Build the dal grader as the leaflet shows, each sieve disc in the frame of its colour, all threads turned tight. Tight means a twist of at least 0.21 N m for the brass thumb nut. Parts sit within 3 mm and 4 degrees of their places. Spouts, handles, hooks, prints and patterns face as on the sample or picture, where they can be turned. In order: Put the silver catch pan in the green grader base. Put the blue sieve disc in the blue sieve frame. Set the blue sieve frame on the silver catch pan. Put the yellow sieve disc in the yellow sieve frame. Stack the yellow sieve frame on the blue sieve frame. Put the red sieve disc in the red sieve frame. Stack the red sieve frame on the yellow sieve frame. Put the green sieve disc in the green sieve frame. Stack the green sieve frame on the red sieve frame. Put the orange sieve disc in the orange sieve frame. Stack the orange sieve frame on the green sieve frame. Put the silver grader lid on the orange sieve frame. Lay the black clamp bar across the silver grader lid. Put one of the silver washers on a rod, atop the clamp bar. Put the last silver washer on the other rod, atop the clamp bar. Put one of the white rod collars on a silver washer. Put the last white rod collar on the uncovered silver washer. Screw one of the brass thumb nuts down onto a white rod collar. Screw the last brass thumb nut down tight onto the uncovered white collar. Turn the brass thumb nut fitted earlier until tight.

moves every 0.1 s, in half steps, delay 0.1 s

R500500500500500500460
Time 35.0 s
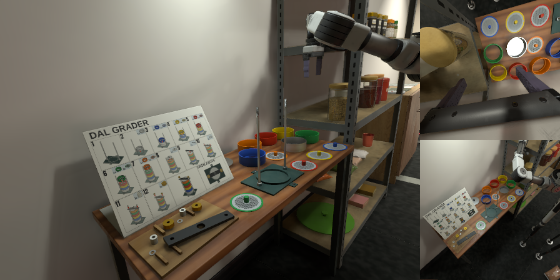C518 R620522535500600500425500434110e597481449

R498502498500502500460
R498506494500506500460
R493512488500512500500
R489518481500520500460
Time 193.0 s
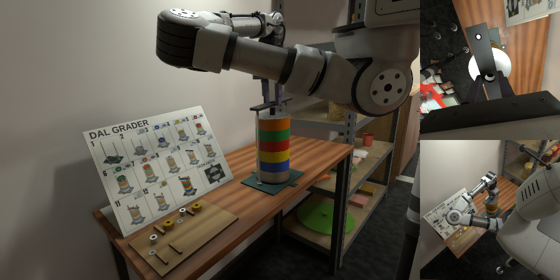C518 R549534441504600504434500575033e488486370

R500512500
R500512500
R500512500
R500510500
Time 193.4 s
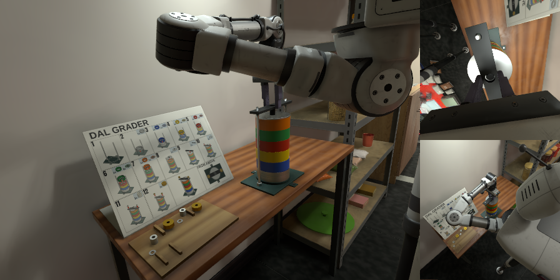C518 R549537441505600504434500575033e487488371

R500510500
R500510500
R500512500
R500512500
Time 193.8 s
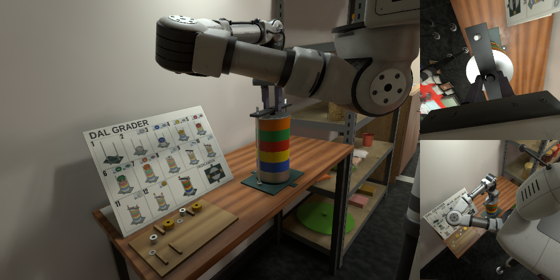C518 R549539441505600504434500575033e487489371

R500510500
R500510500
R500508500
Re502492498
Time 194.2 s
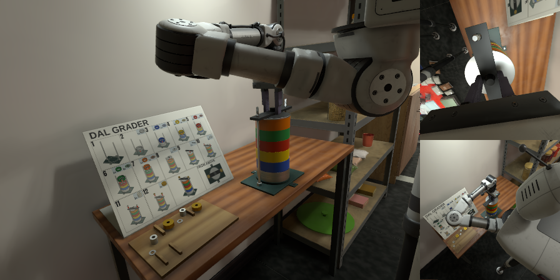C518 R549542441505600504434500575033e487490371

hold
hold
hold
R500500500500498500513
hold
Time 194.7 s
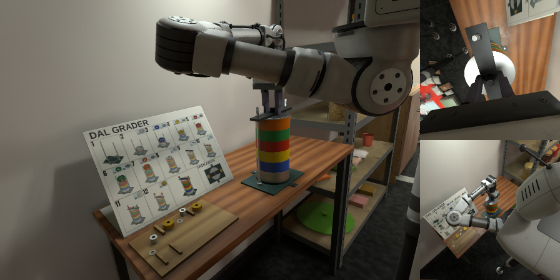C518 R549542441504600504433500575033e487489371

R500500500500500500500
hold
hold
hold
R500494500
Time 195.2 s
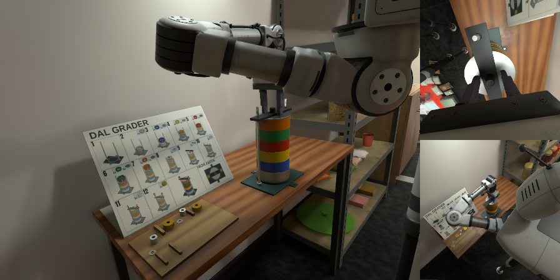C518 R549542441504600504433500574046e487489371

R500482500
R500464500
R500442500
R486440503
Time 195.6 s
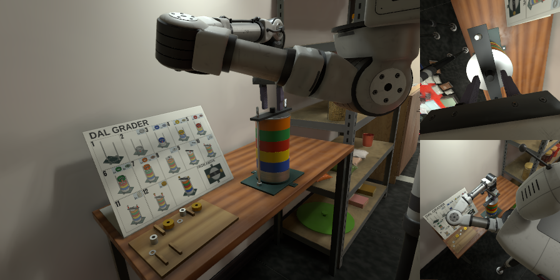C518 R549534441504600504433500574046e488486371

R463454510498498500500
R435486514e496506476
R417522512498498500500e492524464
R410546500500496502500
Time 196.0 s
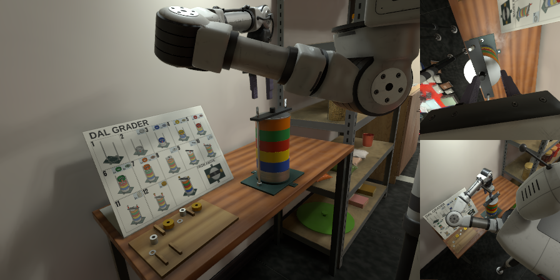C518 R537531443504600503432501574046e487487366

R413556482500496502500
R418560465498496502500
R423562455498494502500e499538426
R429560451500494502500
